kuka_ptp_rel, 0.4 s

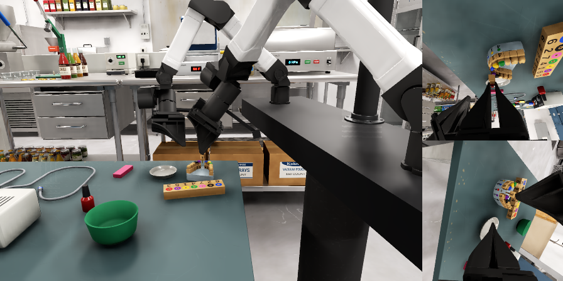R joints -1 46 104 31 42 -6, 401 -182 70, 1 74 -67, -8 67 74, 0. L joints 61 47 92 16 118 44, 349 -104 70, 60 -10 -79, 17 99 1, 8. Camera 417 633 325, -12 -95 -29, -99 13 -2

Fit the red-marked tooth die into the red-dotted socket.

L: PTP_REL {A1 0.00, A2 0.93, A3 0.21, A4 -1.54, A5 0.00, A6 0.00}
L: GRIP(3.8)
